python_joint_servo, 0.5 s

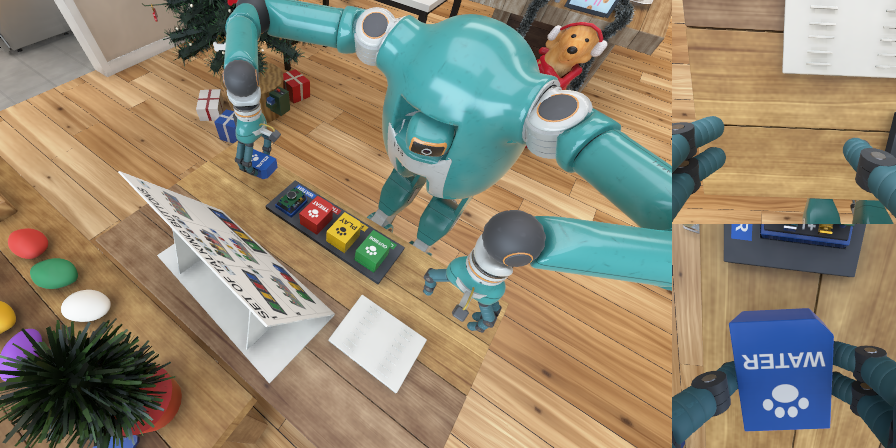R joints 78 83 -55 117 92 -88 36, 436 -291 94, 1 1 -100, 96 30 1, 52, tips 0 -34 145, 12 35 146, -12 34 147. L joints 82 87 -53 118 -82 92 -30, 426 300 133, 0 0 -100, 13 -99 0, 80, tips 0 49 146, 12 -48 146, -12 -48 147. Torso joints 436. Base. Camera 757 289 711, -43 -39 -82, -70 71 4
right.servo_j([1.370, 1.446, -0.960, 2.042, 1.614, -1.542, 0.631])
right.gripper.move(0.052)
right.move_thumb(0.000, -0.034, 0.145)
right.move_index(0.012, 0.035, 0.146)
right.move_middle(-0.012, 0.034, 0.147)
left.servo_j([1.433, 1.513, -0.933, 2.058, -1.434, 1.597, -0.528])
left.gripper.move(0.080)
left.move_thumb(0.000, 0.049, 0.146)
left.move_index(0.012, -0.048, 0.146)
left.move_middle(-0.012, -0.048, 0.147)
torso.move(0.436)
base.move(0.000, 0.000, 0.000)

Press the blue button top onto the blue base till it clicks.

right.servo_j([1.454, 1.261, -0.995, 2.064, 1.581, -1.608, 0.006])
right.gripper.move(0.037)
right.move_thumb(0.000, -0.007, 0.136)
right.move_index(0.012, 0.012, 0.141)
right.move_middle(-0.012, 0.012, 0.141)
left.servo_j([1.429, 1.511, -0.936, 2.056, -1.437, 1.595, -0.529])
left.move_thumb(0.000, 0.049, 0.145)
torso.move(0.437)
